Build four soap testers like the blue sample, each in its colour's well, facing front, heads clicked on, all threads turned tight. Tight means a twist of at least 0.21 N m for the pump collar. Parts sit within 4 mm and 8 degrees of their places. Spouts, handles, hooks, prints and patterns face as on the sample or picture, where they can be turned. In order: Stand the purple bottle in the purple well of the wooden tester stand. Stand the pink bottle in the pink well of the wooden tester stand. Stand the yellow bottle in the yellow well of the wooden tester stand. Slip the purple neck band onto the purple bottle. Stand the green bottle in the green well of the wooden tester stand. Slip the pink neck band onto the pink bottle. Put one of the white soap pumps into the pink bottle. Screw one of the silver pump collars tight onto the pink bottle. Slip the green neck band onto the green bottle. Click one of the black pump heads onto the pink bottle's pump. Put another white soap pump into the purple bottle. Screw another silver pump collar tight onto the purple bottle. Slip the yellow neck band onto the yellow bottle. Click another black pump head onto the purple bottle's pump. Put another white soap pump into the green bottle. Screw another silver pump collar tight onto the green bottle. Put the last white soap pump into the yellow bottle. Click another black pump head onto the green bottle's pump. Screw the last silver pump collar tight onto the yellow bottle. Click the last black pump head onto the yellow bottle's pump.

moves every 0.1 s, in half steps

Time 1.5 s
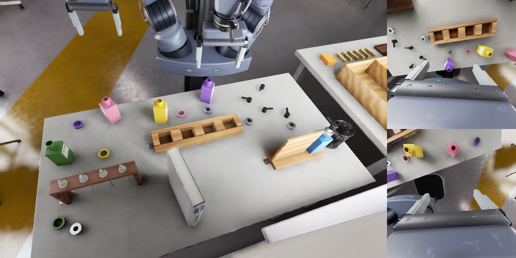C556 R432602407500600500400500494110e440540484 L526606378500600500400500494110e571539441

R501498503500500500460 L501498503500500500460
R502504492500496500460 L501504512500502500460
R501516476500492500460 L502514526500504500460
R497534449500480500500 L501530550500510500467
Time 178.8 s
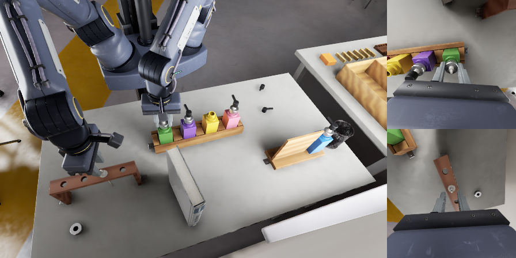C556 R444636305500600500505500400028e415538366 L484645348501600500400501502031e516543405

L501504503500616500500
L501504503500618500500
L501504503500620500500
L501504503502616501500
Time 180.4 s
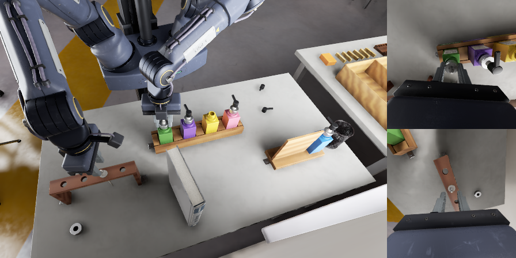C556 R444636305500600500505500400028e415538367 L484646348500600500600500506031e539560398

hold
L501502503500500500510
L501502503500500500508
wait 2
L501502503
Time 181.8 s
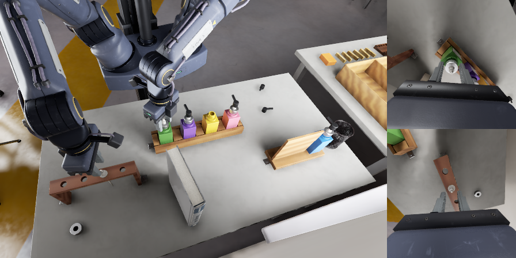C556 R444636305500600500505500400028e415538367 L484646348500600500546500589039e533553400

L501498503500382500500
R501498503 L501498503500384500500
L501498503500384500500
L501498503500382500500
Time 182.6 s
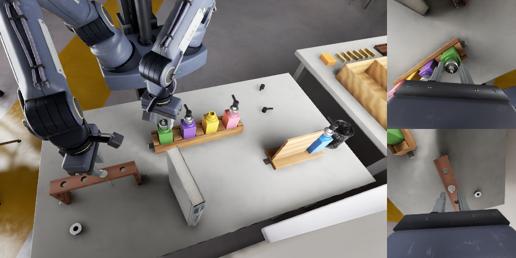C556 R444636305500600500505500400028e415538366 L484645348500600500407500537039e519544404

L501500503500384500500
L501498503500384500500
L501498503500382500500e467492508
L501498503498382499500
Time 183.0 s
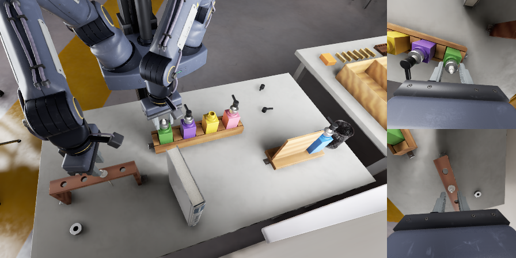C556 R444636305500600500505500400028e415538366 L484645348500600500418500443039e511541407

L501500503500382500500
L501498503500384500500
L501498503500382500500
L501498503500384500500
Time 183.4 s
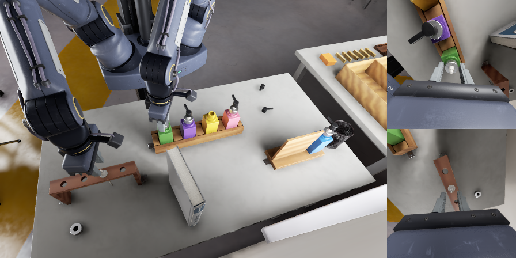C556 R444636305500600500505500400028e415538366 L484645348500600500493500400039e502540409

L501500503500382500500
L501500503500392500486
L501498503500432500500
hold
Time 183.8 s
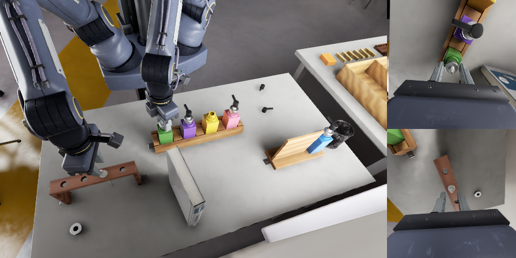C556 R444636305500600500505500400028e415538366 L484646348500600500560501420039e494540411

hold
hold
hold
L501500503500508500500
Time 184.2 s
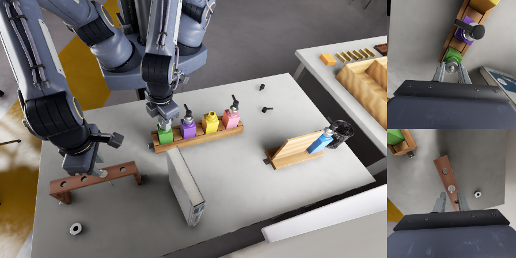C556 R444636305500600500505500400028e415538366 L484645348500600500563500422030e494540411

L501500503500550500500
L501500503500594500490
L501502503500614500500
L501502503500616500500e550504485
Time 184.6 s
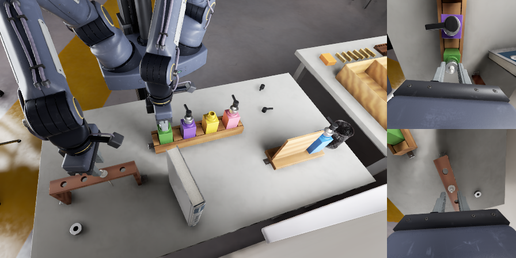C556 R444636305500600500505500400028e415538366 L484645348500600500510500401030e499540409

L501502503500618500500
L501504503500618500500
L501504503499618502500
L501504503499620502500
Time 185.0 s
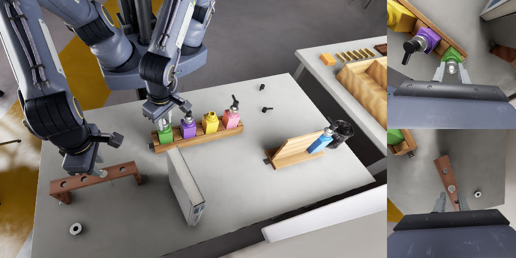C556 R444636305500600500505500400028e415538366 L484646348501600500437500422030e509541407

L501506503500618500500
L501506503502616501500
L501506503502618501500
L501506503500620500500
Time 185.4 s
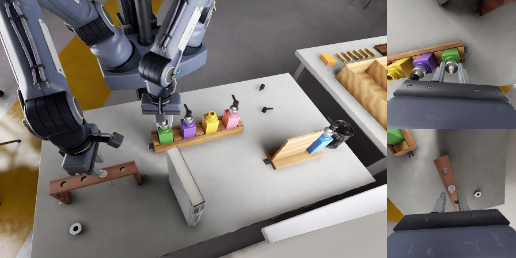C556 R444636305500600500505500400028e415538366 L485646348500600500401500510030e518544405

L501506503500618500500
L501506503502618501500
L501506503502618501500
L500506504500616500500
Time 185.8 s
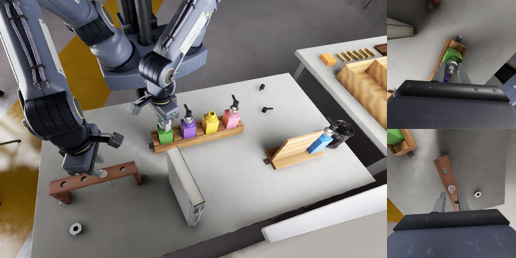C556 R444636305500600500505500400028e415538366 L485646348500600500446500584030e525547402

L500506504500616500500
L501506503502620501500
L501506503502618501500e535534484
L500506504500616500500
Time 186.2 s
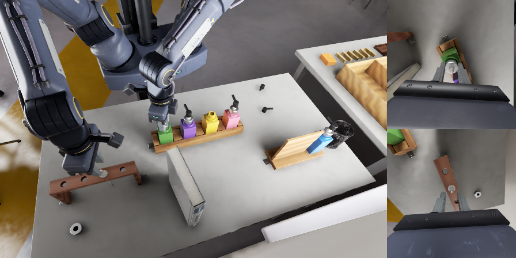C556 R444636305500600500505500400028e415538366 L485646348500600500520500598030e532553400

L500506504500620500500
L501506503500616500500
L501506503500616500500
L501506503500610500500
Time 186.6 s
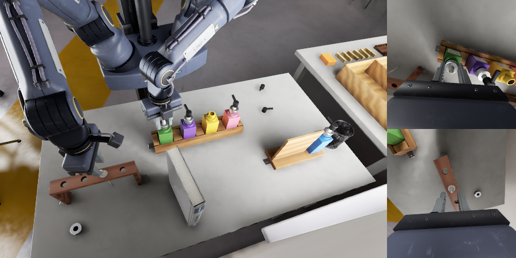C556 R444636305500600500505500400028e415538366 L484646348500600500593500537030e538558398

L501506503500570500500
L501506503500526500500
hold
hold
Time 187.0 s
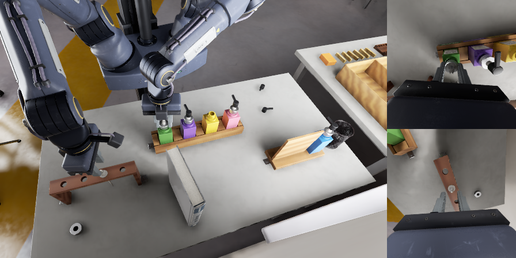C556 R444636305500600500505500400028e415538366 L485646348500600500600500506030e539560397

L501506503500498500510
L501506503500498500509
hold
hold
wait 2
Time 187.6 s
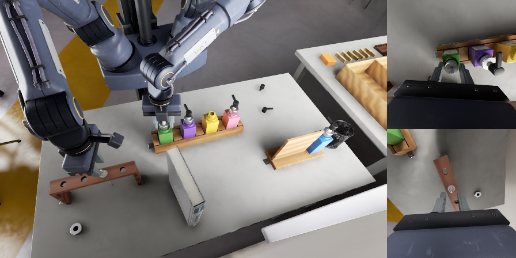C556 R444636305500600500505500400028e415538366 L485647348500600500600500506039e539560397

R501500503 L500498504500492500500
R501512503 L500494504500450500500e495494502
R499526502 L501492503500406500500
R498534504 L502494501500386500500
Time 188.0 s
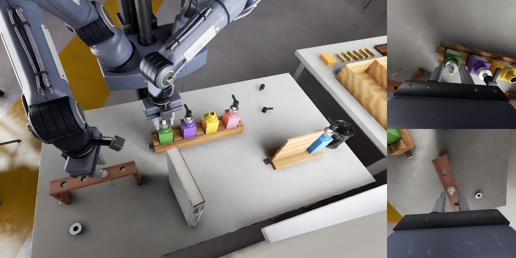C556 R444640305500600500505500400028e415539365 L485646348500600500586500551039e538558398

R500536504 L499498502499384497500
R501528503 L501498503499380497500
R501516503500500500478 L501498503500384500500
R501506503 L501498503499382502500
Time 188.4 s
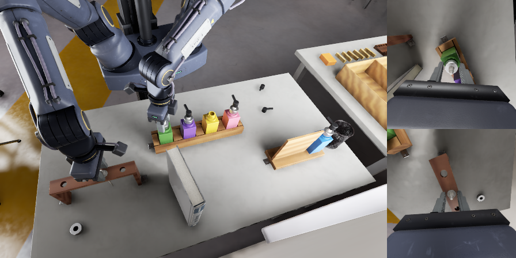C556 R444646305500600500505500400028e416542363 L484646348500600500514500599039e531552400

L501498503500384500500
L501500503500384500500e475486505
Re508500502 L501498503500382500500
L501498503500382500500
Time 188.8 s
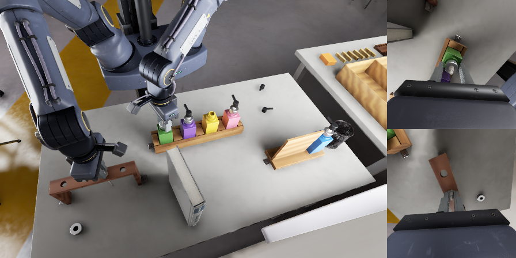C556 R444646305500600500505500400011e417542363 L484646348500600500441500581039e526548402

L501498503500382500500
L501498503500384500500
L501498503500384500500
L501498503500382500500
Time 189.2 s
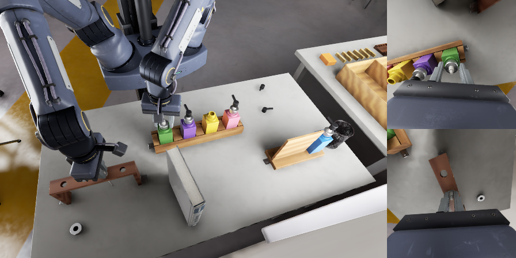C556 R444646305500600500505500400011e417542363 L485646348500600500400500494039e518544405

L501500503500382500500
L501500503500382500500
L501498503500384500500
L501498503500382500500
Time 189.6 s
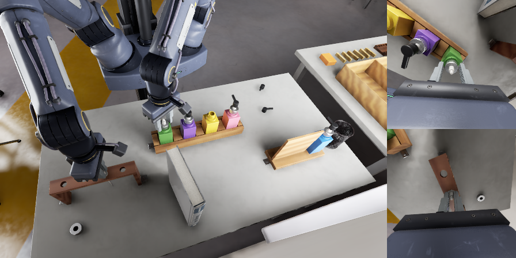C556 R444646305500600500505500400011e417542363 L485646348500600500442500419039e509541407

L501498503500380500500
L501500503501384498500
L501500503501386498500
L501498503498386499500
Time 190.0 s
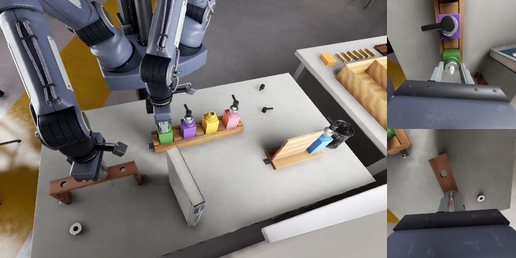C556 R444646305500600500505500400011e417542363 L484646348500600501526501403039e499541409

L501498503498392499485e465500507
L501498503500432500500
L501498503500476500500
L501500503
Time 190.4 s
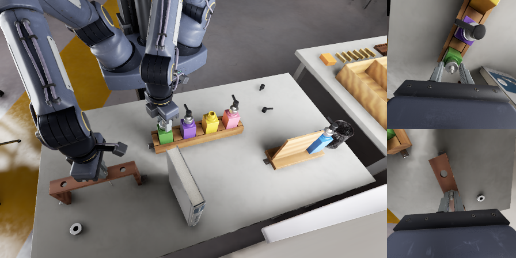C556 R444646305500600500505500400011e417541363 L484646348500600500563500423035e494540411

hold
hold
L501500503500508500500
L501500503500550500491
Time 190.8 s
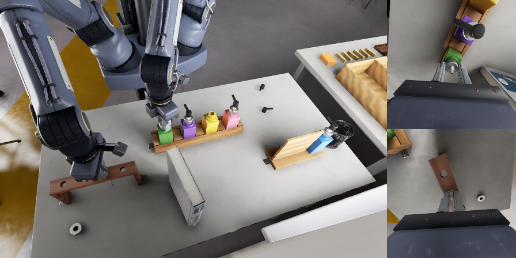C556 R444646305500600500505500400011e417541363 L484646348500600501557500418030e494540410

L501500503500594500500
L501502503499614502500
L501502503499622502500
L501502503500622500500
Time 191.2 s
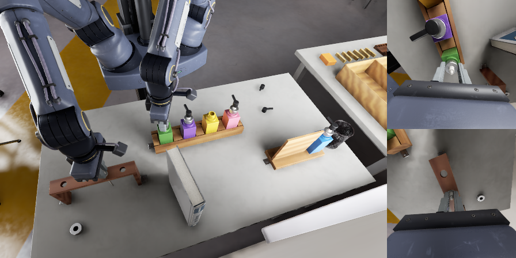C556 R444646305500600500505500400011e417541363 L485646348500600500478500402031e503540409

L501502503500622500500
L501502503502620501500
L501504503502624501500
L501504503500622500500
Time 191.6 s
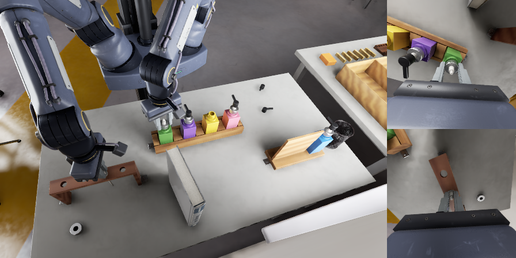C556 R444646305500600500505500400011e417542363 L485646348500600500411500455031e511542406

L501504503500622500500
L501502503500622500504
L501502503500626500490
L500502504500622500490
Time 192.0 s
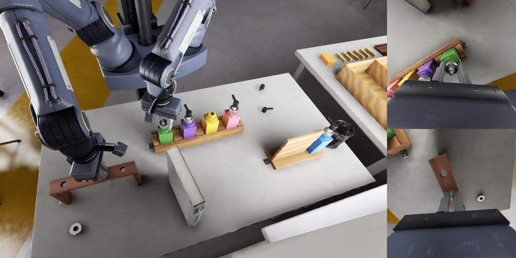C556 R444646305500600500505500400011e417542363 L484647348500600500405500531031e520545404

L500502504500620500500e541526485
L500502504500624500500
L501502503500612500500
L499502502500574500500
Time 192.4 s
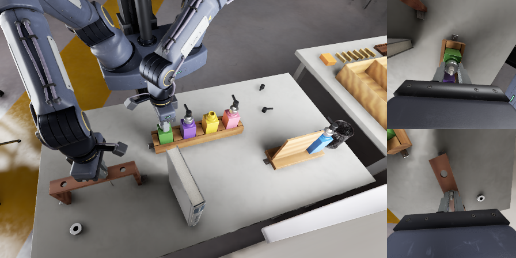C556 R444646305500600500505500400011e417542363 L484647348500600500467500595030e528549402

L499502502500528500500
hold
hold
L501502503500504500510
L501502503500504500509
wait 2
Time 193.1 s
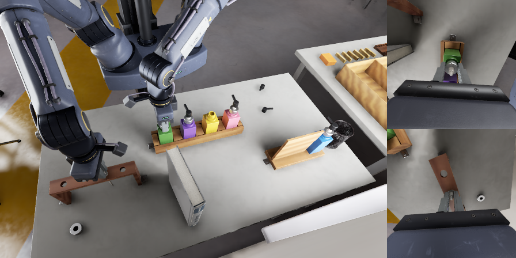C556 R444646305500600500505500400011e417542363 L484647348500600500471500596030e528550401

hold
hold
hold
hold
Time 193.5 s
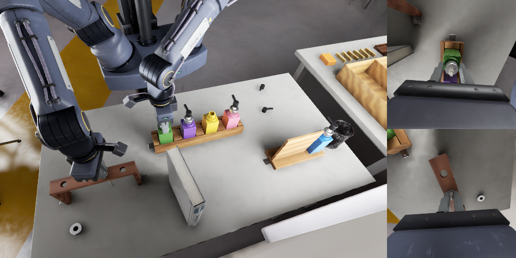C556 R444646305500600500505500400011e417542363 L484647348500600500473500596039e528550401

R501482503 L501486503
R501460503 L501472503500500500494
R501428503 L501452503
R501402503 L507436508
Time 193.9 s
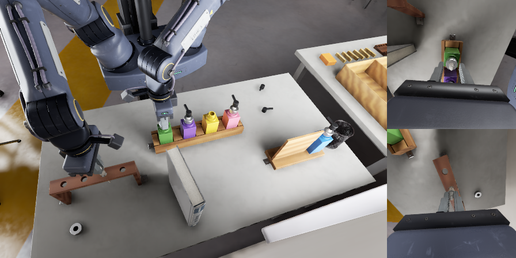C556 R444635304500600500505500400011e416539366 L484640348500600500473500596033e529548403

R500388504 L534434526500496500500
R507386508 L562442545500490500500
R536408525 L585466563500486500500
R569434546 L600492573500484500500
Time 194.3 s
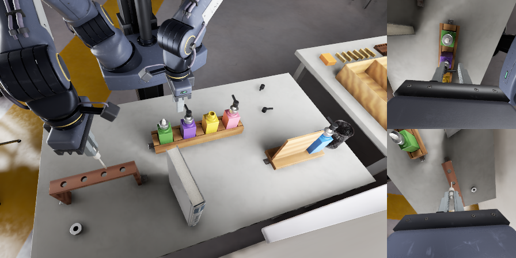C556 R447615307500600500505500400011e414533374 L496630357500600500467500594033e537539416

R592462562 L605510576500482500500
R603482571 L605516576500482500500
R607494572 L603520575500482500500
R605498571 L600520573501480498500
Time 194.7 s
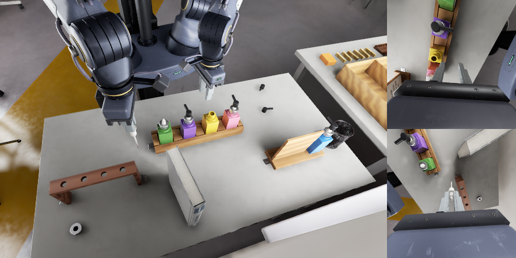C556 R471610323500600500505500400011e420529379 L522634375500600499453500588033e547533433

R605500571 L601520574503480499500
R605502571 L601518576502480501500
R605502571 L601518576500478500500
R607500572 L601520574501478498500
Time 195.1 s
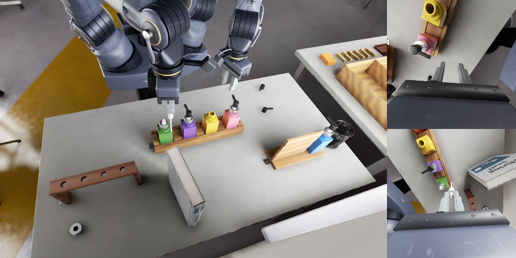C556 R495610338500600500505500400011e430529380 L544638391500600500439500579033e552530449

R607500572 L601520574501478498500
R606500570 L600518573500478500500
R605502571 L601518574500480500500
R598504568 L601520574501482498500
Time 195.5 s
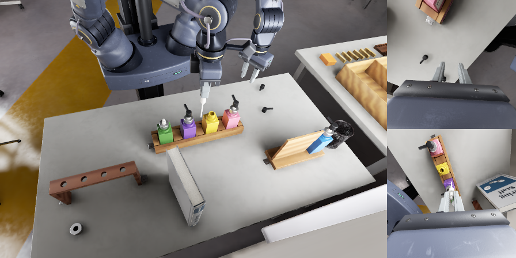C556 R518610353499600500505500400011e445532381 L566643407499600500428499569033e553529460

R583508558 L601524574501480498500
R558508541 L594530570501482498500
R533508524 L588544565501484498500
R516508513 L582558560501486498500
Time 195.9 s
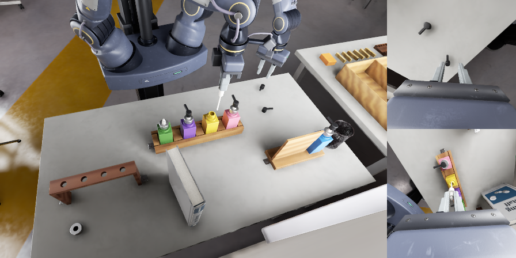C556 R530613361500600500505500400011e457536384 L587652422499600500419499559033e558531463

L553564541498490499500
L528560523498492499500e547536488
L511542510501494498500
L503522504
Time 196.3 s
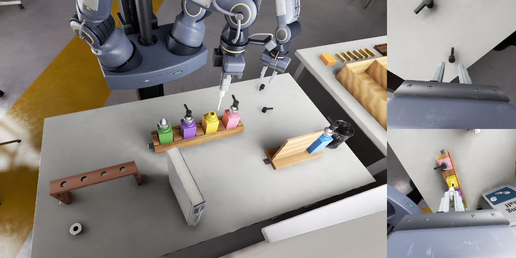C556 R530613361500600500505500400011e457536384 L593663427500600500416499554033e567538461

L497508501
hold
hold
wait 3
R496500500 L495498497
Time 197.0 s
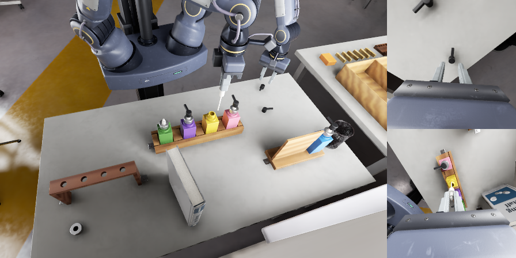C556 R530613361500600500505500400011e457536384 L593664427500600500416500554033e568539460

hold
L496498500
hold
hold
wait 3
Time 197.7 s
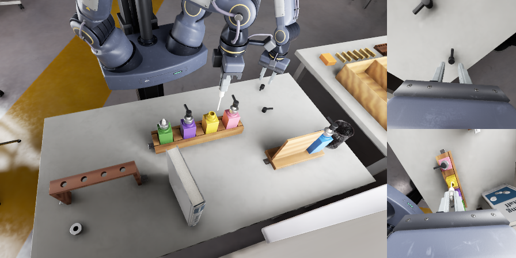C556 R530613361500600500505500400011e457536383 L593664426500600500416500554033e568539460

R479502501 L497512501
R466506501 L497528501
R473512500 L497538501
R488518501 L499540502
